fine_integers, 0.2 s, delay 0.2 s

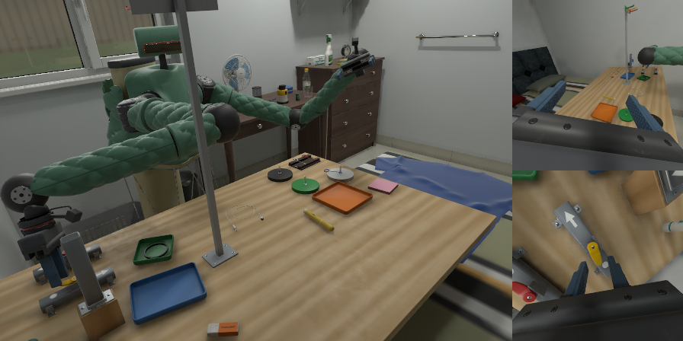R 389 -884 58, 26 -16 -95, 62 -73 29, 36. L 892 66 368, 6 -100 -7, -92 -2 -39, 110. Base. Camera 1073 -1185 555, -40 81 -42, 91 41 -8
38886,-88393,5759,26977,10198,2782,3634,89169,6609,36829,10859,-15419,14904,11000,0,0,0

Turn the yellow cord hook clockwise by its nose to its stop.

38952,-88411,5424,26953,10212,2795,3634,89124,6635,36859,10845,-15418,14917,11000,0,-4,4
